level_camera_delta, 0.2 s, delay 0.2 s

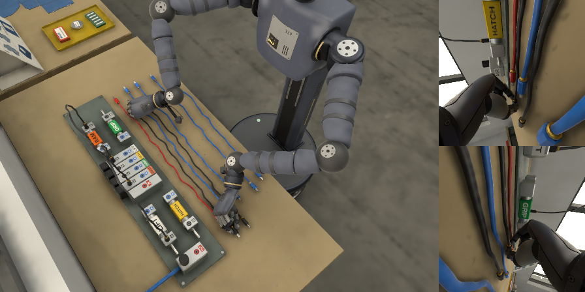R -331 1144 891, -56 60 57, -73 -2 -69, 0, tips 15 36 123, 16 59 124, 6 44 67, -10 40 59, -21 40 54. L 66 1144 392, 43 60 -67, 83 3 56, 0, tips 14 -36 124, 16 -59 126, 7 -43 72, -10 -40 64, -22 -39 58. Base. Camera 1155, 1 85 53, 100 -2 0

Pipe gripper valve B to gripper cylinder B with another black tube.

R500495500500500500499t502512496i502487496m500500497r500501498l500501498 L501496500501500500499t502483495i503517494m500500496r500500496l501499497 B500500500
